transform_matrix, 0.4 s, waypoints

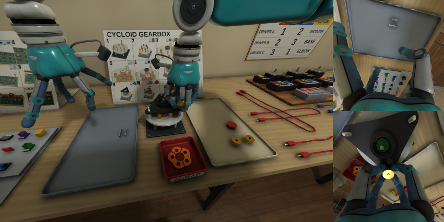R 428 -106 93, 1 1 -100, 6 -100 -1, 19, tips 0 -17 123, 16 0 123, 0 16 122, -17 0 123. L 428 156 131, 0 1 -100, -57 -82 -1, 62, tips 0 37 123, 96 0 108, 0 -38 123, -95 0 110. Base. Head -10 38. Camera 162 -15 286, 77 -14 -62, -18 -98 0
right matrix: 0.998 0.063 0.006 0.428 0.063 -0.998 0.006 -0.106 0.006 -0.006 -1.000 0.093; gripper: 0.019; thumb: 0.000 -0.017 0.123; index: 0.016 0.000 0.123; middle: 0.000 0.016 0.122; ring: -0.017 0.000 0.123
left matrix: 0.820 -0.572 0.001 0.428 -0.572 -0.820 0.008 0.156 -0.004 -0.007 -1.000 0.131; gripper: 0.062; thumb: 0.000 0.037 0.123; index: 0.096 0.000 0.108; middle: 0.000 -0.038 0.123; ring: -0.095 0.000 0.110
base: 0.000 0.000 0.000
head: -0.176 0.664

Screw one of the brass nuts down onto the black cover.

right matrix: 0.781 0.625 0.003 0.427 0.625 -0.781 0.004 -0.106 0.004 -0.001 -1.000 0.093; gripper: 0.025; thumb: 0.000 -0.019 0.122; index: 0.020 0.000 0.122; middle: 0.000 0.020 0.122; ring: -0.019 0.000 0.122
left matrix: 0.816 -0.578 0.000 0.428 -0.578 -0.816 0.007 0.156 -0.004 -0.006 -1.000 0.132; ring: -0.097 0.000 0.108
